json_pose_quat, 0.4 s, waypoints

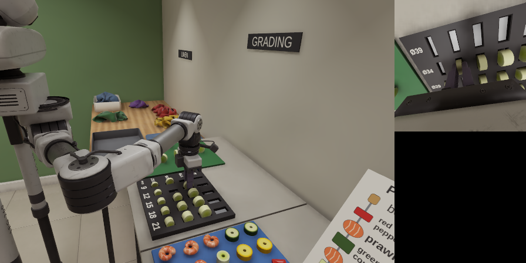R 644 -116 32, 0 0 -100, 1 -100 0, 11. Base. Camera 408 -770 492, 35 87 -36, 93 -36 3
{"arm": {"position": [0.644, -0.116, 0.032], "rotation": [0.002, -1.000, -0.006, 0.000], "gripper": 0.011}, "base": [0.000, 0.000, 0.000]}

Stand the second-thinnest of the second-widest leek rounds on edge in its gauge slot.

{"arm": {"position": [0.645, -0.116, 0.032], "rotation": [0.002, -1.000, -0.002, 0.000], "gripper": 0.022}}
